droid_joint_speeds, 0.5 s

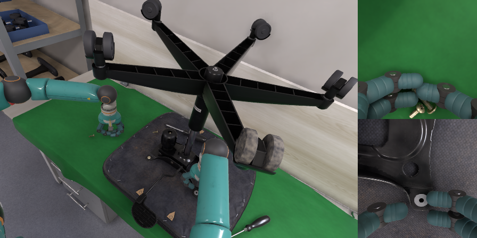R joints 93 78 -57 81 91 -93 106, 577 -389 76, -1 1 -100, 15 -99 -1, 19, tips 0 -19 129, 12 18 131, -12 18 130. L joints 105 37 -68 69 -99 90 -170, 607 65 6, -1 0 -100, -73 69 1, 0, tips 0 7 129, 12 -3 130, -12 -6 130. Torso joints 352. Camera 204 -435 747, 65 30 -69, 54 -83 15

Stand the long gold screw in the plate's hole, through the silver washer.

[0.03, 0.27, 0.16, 0.61, -0.04, 0.07, 0.36, 0.85, 0.000, 0.000, 0.000, 0.000, 0.000, 0.000, 0.000, 0.000, 0.000, -0.03, 0.15, 0.09, 0.36, -0.03, -0.02, 0.88, 1.00, 0.000, 0.000, 0.000, 0.000, 0.000, 0.000, 0.000, 0.000, 0.000, 0.000]
